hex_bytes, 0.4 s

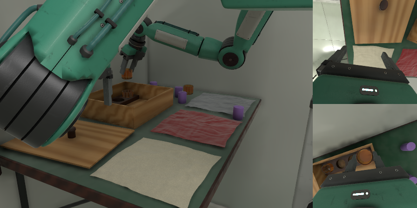R -127 231 1194, -34 90 26, 61 0 79, 49. L -163 219 653, 0 100 0, 56 0 83, 110. Base. Camera 371, 0 31 95, 100 -1 0

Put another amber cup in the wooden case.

7144157978897FA70493F800800800800800800000800800800
